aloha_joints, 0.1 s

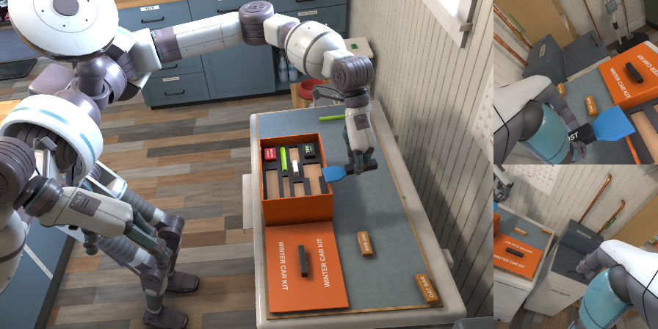R joints 16 76 62 129 91 -107 27, 426 -503 417, 0 -1 -100, 100 0 0, 119, tips 21 -14 152, 30 130 154, 6 130 155. L joints 119 28 -90 79 102 -58 -20, 839 -18 184, -1 5 -100, -38 92 5, 9, tips 21 -38 153, 23 -79 154, 9 -56 78. Torso joints 439. Base. Camera 801 -865 1018, -22 69 -69, 97 19 -13
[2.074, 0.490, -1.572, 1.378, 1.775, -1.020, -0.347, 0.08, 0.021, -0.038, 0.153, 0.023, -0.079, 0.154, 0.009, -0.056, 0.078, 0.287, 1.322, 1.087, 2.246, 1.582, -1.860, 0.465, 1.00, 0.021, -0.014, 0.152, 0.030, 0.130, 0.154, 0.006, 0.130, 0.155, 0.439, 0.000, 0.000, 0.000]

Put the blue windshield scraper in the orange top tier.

[2.072, 0.475, -1.551, 1.347, 1.861, -1.095, -0.534, 0.00, 0.023, -0.051, 0.149, 0.025, -0.066, 0.151, 0.009, -0.055, 0.079, 0.289, 1.325, 1.089, 2.244, 1.585, -1.861, 0.466, 1.00, 0.021, -0.014, 0.152, 0.030, 0.130, 0.154, 0.006, 0.130, 0.155, 0.437, 0.000, 0.000, 0.000]
